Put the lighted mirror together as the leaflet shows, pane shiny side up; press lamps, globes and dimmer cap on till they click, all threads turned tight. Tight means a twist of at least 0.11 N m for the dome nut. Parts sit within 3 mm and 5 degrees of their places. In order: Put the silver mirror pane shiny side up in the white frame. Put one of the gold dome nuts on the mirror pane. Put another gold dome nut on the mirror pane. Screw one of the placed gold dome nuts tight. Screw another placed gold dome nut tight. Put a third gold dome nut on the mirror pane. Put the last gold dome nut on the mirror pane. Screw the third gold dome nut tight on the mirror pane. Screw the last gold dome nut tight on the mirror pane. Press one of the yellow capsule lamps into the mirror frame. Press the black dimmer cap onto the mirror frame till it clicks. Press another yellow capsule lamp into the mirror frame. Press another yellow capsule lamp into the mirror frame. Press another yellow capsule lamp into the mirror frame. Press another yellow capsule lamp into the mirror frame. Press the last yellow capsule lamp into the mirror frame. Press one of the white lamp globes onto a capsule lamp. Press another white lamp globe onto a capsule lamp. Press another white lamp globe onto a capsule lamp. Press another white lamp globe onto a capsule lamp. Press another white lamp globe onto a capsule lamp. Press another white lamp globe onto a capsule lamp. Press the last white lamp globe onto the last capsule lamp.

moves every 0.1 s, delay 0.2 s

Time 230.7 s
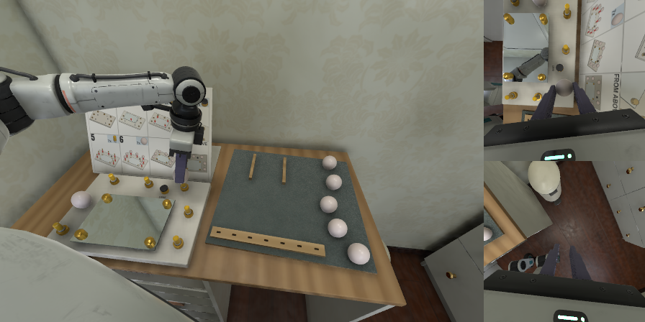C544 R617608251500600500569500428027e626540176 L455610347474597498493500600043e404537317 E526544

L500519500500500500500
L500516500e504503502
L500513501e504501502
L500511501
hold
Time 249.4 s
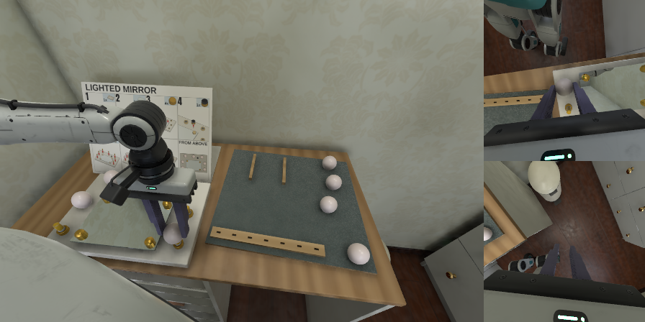C544 R617608251500600500569500428027e626539176 L460612303498599486401500511044e387538304 E526544

L500516500
L500513500
L500510500
L500509501
hold
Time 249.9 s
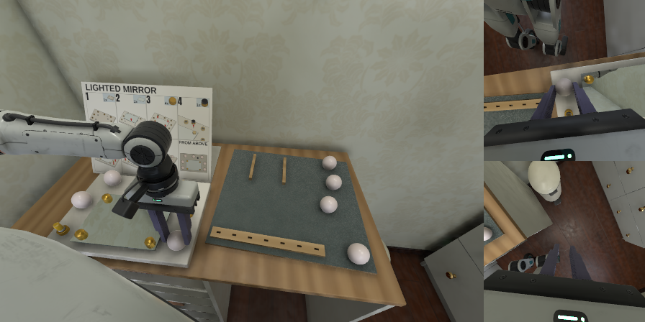C544 R617609251500600500569500428027e626540177 L460619304498599486401500511044e388540305 E526544

hold
L500503501
L500498501
hold
hold
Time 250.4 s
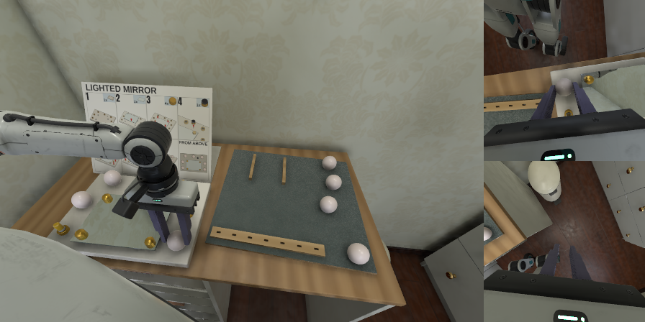C544 R617609251500600500569500428027e626539176 L460619303498599486401500511044e388540304 E526544

hold
hold
L501497501500500500514
hold
hold
hold
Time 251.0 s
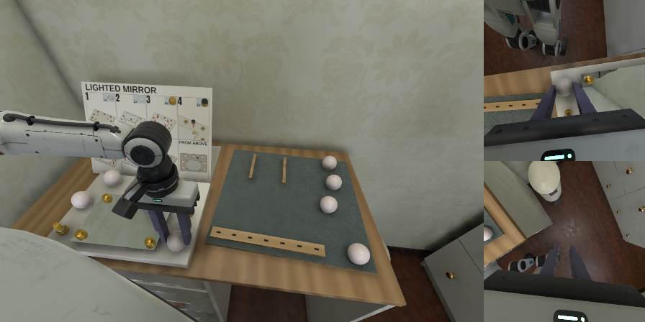C544 R617608251500600500569500428027e627539176 L460619303498599486401500511044e388540304 E526544

L500498500
hold
hold
hold
L500489500
L501478501
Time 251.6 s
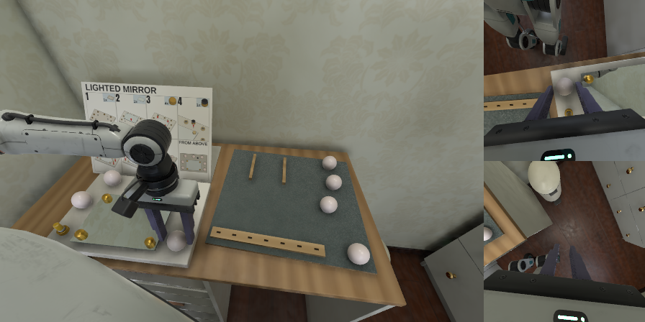C544 R617609251500600500569500428027e626539176 L461619303498599486401500511058e388540304 E526544

L508472502
L518472504500500500500
L531482509501500500500
L542494512502500500500
L548500513502500500500
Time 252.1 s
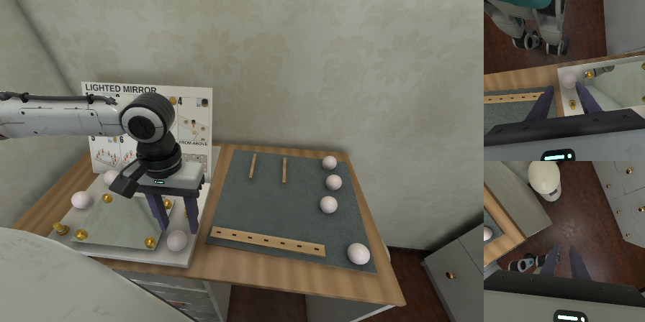C544 R617608251500600500569500428027e626540176 L466606305499599487401500511058e391538307 E526544

L550502514502500499500e548498528
L550502514502500499500e548498522
L549502514502500499500e547499517
L549502514502500499500e547501514
L549502514503500499500e546501510
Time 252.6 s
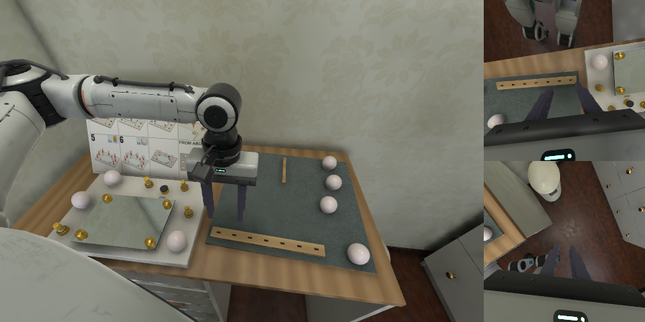C544 R617608251500600500569500428027e626539176 L496606313498599490401499512058e422537325 E526544

L549502514503500499500e546499506
L549502514503500499500
L549502514
L549502514502500498500
L549503515503500498500
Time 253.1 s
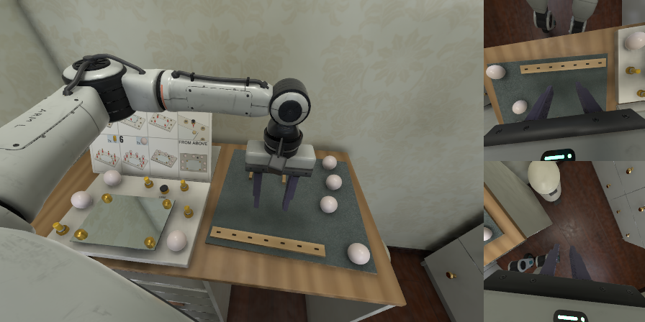C544 R617608251500600500569500428027e626539176 L523607321498600494401499512058e449537327 E526544

L549503515503500499500
L549502515503500499500
L549502515503500499500
L546506514503500499500
L540511513503500499500
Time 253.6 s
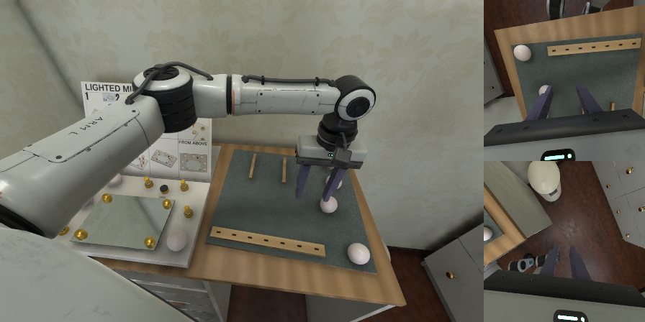C544 R617608251500600500569500428027e626539176 L547608327499600497401499511058e470538323 E526544

L526517509
L512520506
L504514504
L501505502501500499500
hold
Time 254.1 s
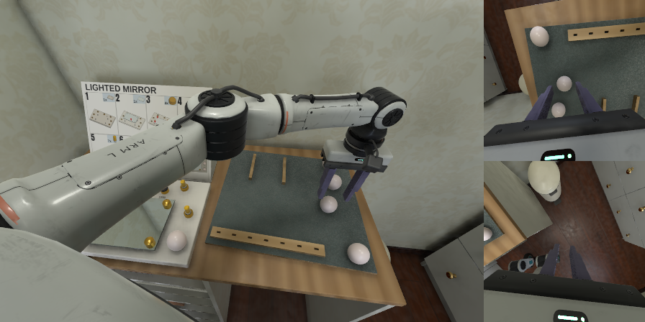C544 R617608251500600500569500428027e626539176 L562616332499600499401499511058e491543311 E526544

hold
hold
hold
L499508500e501501500
L499516500e502505499
L500518500e502509498
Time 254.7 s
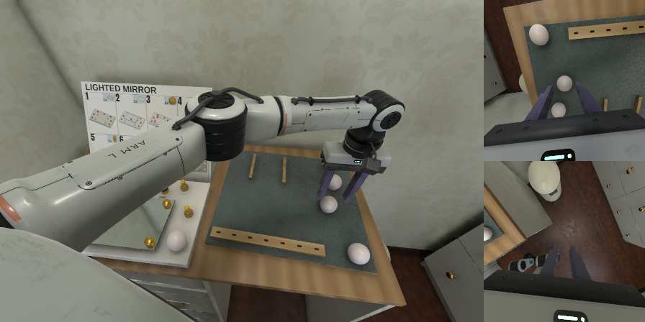C544 R617608251500600500569500428027e626539176 L563616332500600500401500511058e490543311 E526544

L500515500e500507499
L500508500
hold
hold
L500500500500500500460
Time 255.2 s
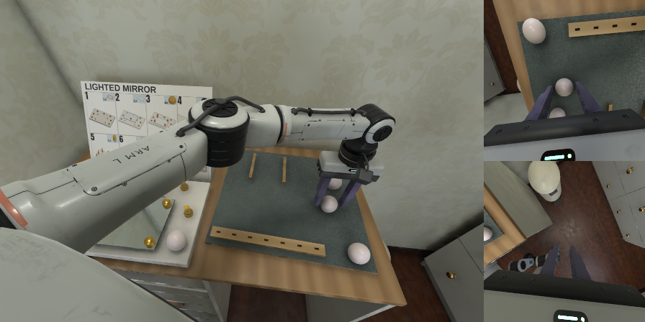C544 R617608251500600500569500428027e626539176 L562623332500600500401500511058e491545311 E526544

L500500500500500500460
L500500500500500500460
L500500500500500500460
L500500500500500500490
L500500500500500500490
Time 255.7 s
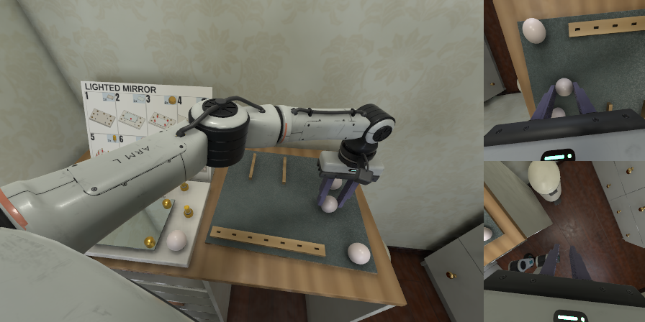C544 R617608251500600500569500428027e626539176 L562623332500600500401500511043e491545311 E526544

L500500500500500500490
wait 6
L500489500
L500476500
L498463500
L494457499
L482464498
L468477498
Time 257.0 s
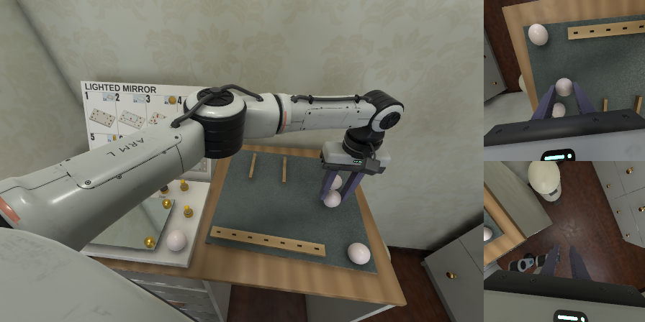C544 R617608251500600500569500428027e626539176 L562610332500600500401500511043e488538313 E526544

L457489497e454491524
L450496496e449494522
L448499496e448496517
Re500500500 L447500496
L447499496e449501509
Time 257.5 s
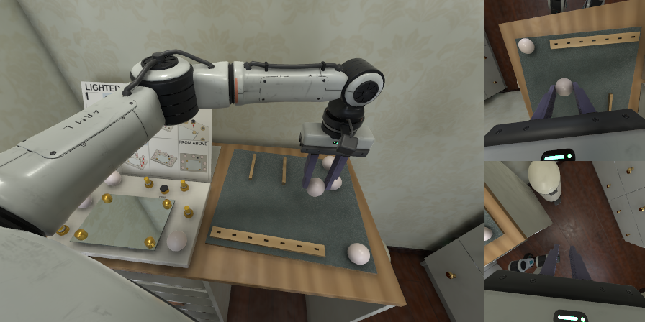C544 R617608251500600500569500428027e626540176 L541601330501600501401501511043e463533325 E526544

L448499495e450502505
L447501496
L448499496
L447499496
L447499496
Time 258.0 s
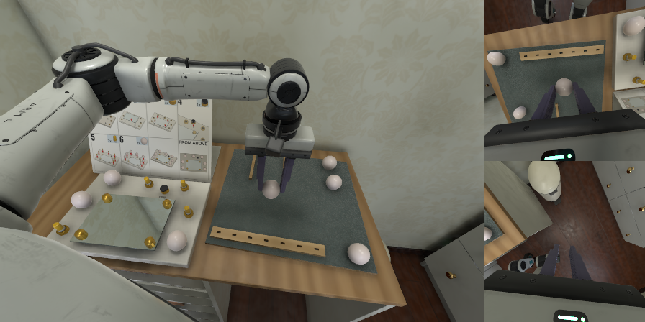C544 R617608251500600500569500428027e626539176 L512601328501600501401501511043e434533327 E526544

L448499496
L448499496
L448499496
L449500496e454500474
L453505496e458499472
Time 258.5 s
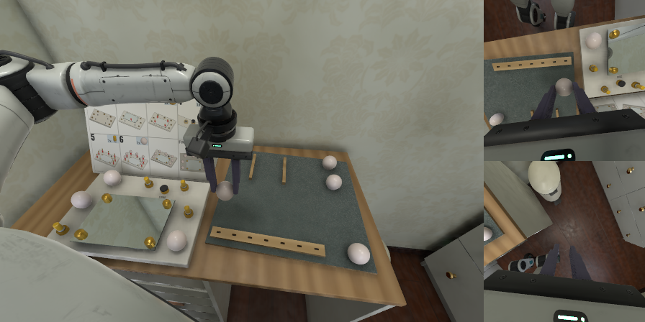C544 R617608251500600500569500428027e626539176 L486600326501600501401501511043e411534320 E526544

L460511497e466503474
L475517498
L488520499
L496514500
hold
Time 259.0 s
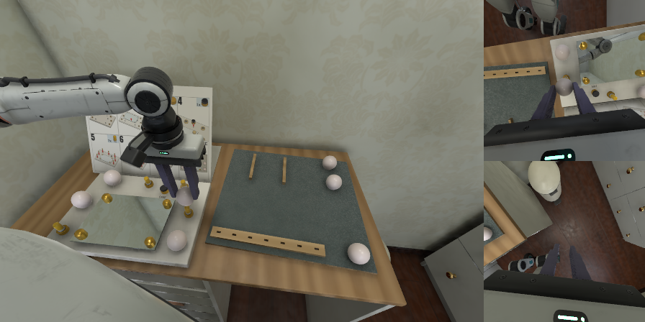C544 R617608251500600500569500428027e627539176 L464604324501600500401501511043e390536307 E526544

hold
hold
hold
L500506501
L500513502
L500518501
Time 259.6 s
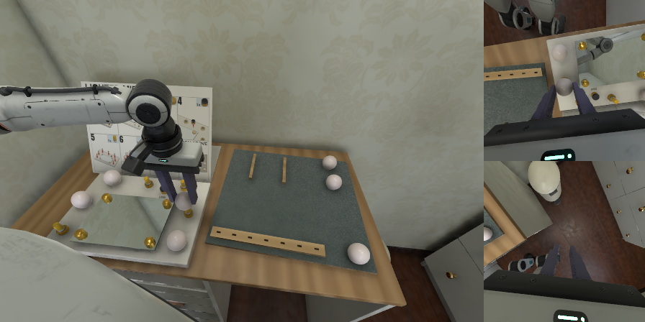C544 R617608251500600500569500428027e626539176 L463608324500600500401500511043e390537306 E526544

L500519500
L500518500
L500516500
L500513500
L500510500
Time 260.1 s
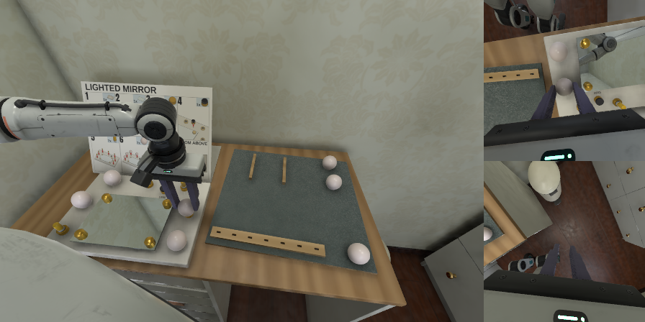C544 R617608251500600500569500428027e626539176 L463617325500600500401500511043e390539307 E526544

L500510501
hold
hold
L500504501
L500499501
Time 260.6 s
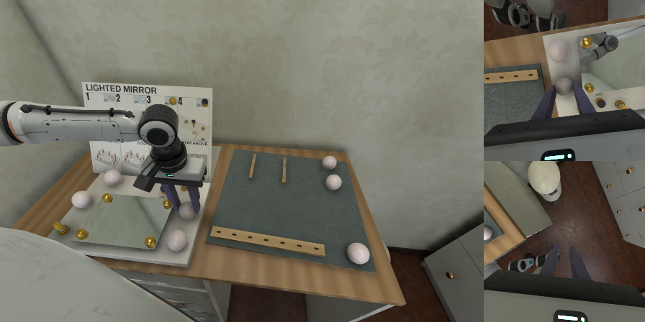C544 R617608251500600500569500428027e626540177 L463619325500600500401500511043e391540308 E526544

L500497501
hold
hold
hold
L500489501
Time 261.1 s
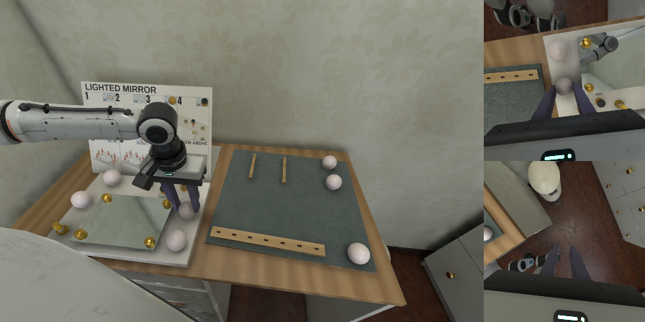C544 R617608251500600500569500428027e626539176 L463618325500600500401500511043e390540307 E526544

L500477501
L499470503
L497470507
L493480521
L489492534
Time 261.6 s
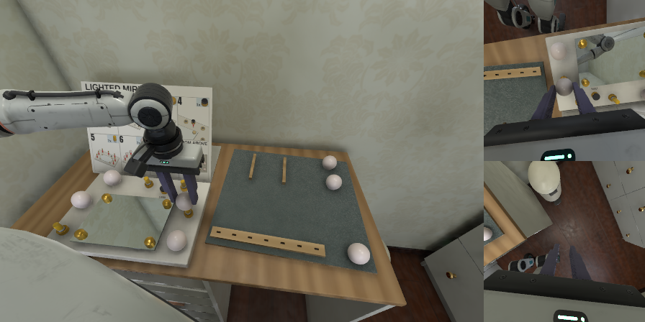C544 R617608251500600500569500428027e626539176 L462608326500600500401500511043e390538306 E526544

L487499541e503497502
L487502541e504498503
L490507530e504501504
L494512517e503503502
L497509507e501501500
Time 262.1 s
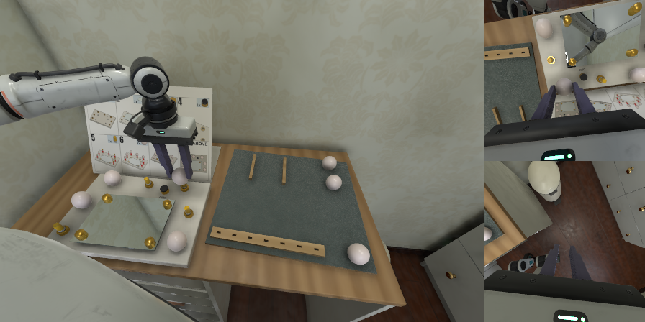C544 R617608251500600500569500428027e626539176 L456606345500600499401500511043e391537308 E526544

L499503502
hold
hold
hold
L500507500
L500514500
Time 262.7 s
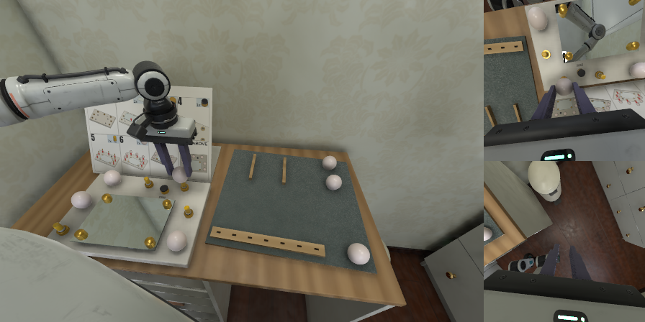C544 R617608251500600500569500428027e626539176 L455608347500600500401500511043e391537308 E526544

L500518500
L500519500
L500518499
L501516500
L500514500
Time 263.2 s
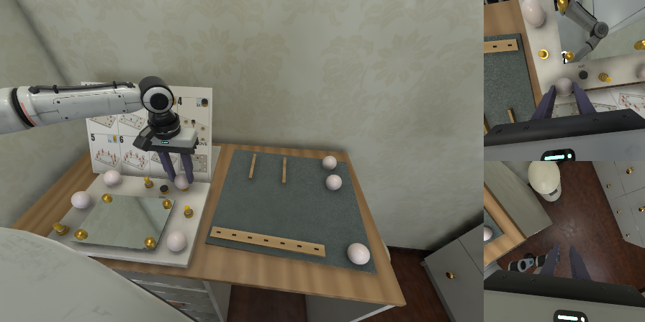C544 R617608251500600500569500428027e626539176 L455617347500600500401500511043e392539308 E526544

L500510500
L500511500
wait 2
L500508500
L500504500
L500501500
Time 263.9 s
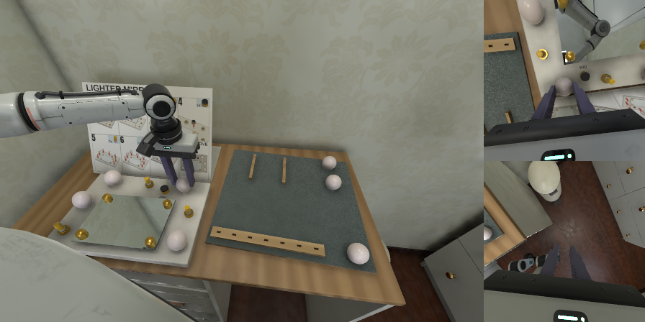C544 R617609251500600500569500428027e626540177 L455619348500600500401500511043e392540309 E526544

L500498500
L500497501
hold
hold
hold
